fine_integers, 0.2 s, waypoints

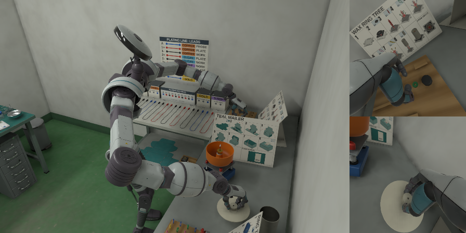R 634 -462 70, 1 0 -100, 94 34 1, 29, tips 21 32 153, 34 82 154, 9 82 154. L 773 494 52, 0 0 -100, -97 26 0, 15, tips 24 -33 133, 26 -83 135, 9 -54 93. Base. Camera 460 -1360 1127, -11 86 -51, 99 11 -3
63442,-46153,7009,17977,25716,60,2934,2093,3239,15292,3420,8235,15433,929,8191,15420,77319,49375,5184,-19077,24933,-22,1543,2423,-3289,13346,2601,-8334,13521,863,-5411,9270,0,0,0

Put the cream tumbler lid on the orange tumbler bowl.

63471,-45871,12109,17639,25949,61,1476,2301,5478,14664,3255,7074,15122,822,7169,15070,77290,49368,5152,-19078,24933,-20,1553,2434,-3279,13349,2601,-8348,13528,864,-5412,9282,2,5,0
